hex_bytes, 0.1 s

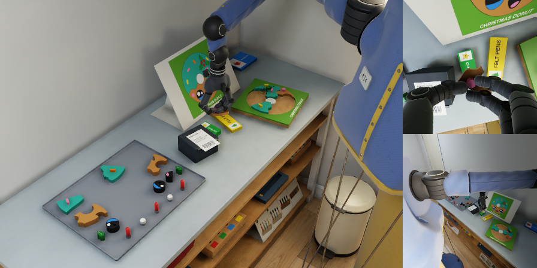R 70 1153 1581, 0 100 -1, 84 1 54, 3, tips 0 -15 159, 15 17 161, -15 3 157. Camera 1276, 1 63 78, 100 -1 0

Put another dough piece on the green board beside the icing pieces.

7DB9677FF803801827FFF800800800800800800800800800
